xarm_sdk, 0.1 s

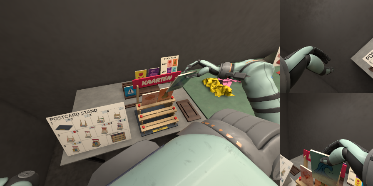R 244 -387 469, 36 67 -65, 92 -12 38, 3, tips 13 30 105, 21 47 105, 5 45 106. L 402 423 442, 49 -14 -86, -83 23 -51, 20, tips 12 -23 105, 20 -56 106, 5 -56 106. Base. Head -30 50. Camera 61 -40 740, 55 -32 -77, -50 -87 0
right.set_servo_cartesian([244.4, -387.2, 469.1, 149.7, -41.5, 103.7])
right.set_gripper_position(30)
right.move_thumb(12.9, 30.3, 104.9)
right.move_index(20.6, 46.8, 105.3)
right.move_middle(4.9, 44.6, 106.0)
left.set_servo_cartesian([402.1, 422.6, 441.7, -149.6, 0.1, -105.6])
left.set_gripper_position(211)
left.move_thumb(12.4, -23.1, 104.8)
left.move_index(19.8, -55.9, 105.9)
left.move_middle(5.4, -55.7, 105.7)
base.move(0.0, 0.0, 0.0)
head.move(-29.9, 49.9)

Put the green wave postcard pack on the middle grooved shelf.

right.set_servo_cartesian([223.4, -379.1, 419.8, 147.8, -40.1, 104.4])
right.set_gripper_position(0)
right.move_thumb(12.8, 35.7, 103.4)
right.move_index(20.0, 44.9, 104.5)
right.move_middle(4.7, 41.5, 104.6)
left.set_servo_cartesian([402.0, 423.1, 441.6, -149.7, 0.1, -105.6])
left.set_gripper_position(210)
left.move_thumb(12.2, -23.1, 104.8)
left.move_index(19.5, -56.4, 106.1)
base.move(0.1, 0.1, 0.0)
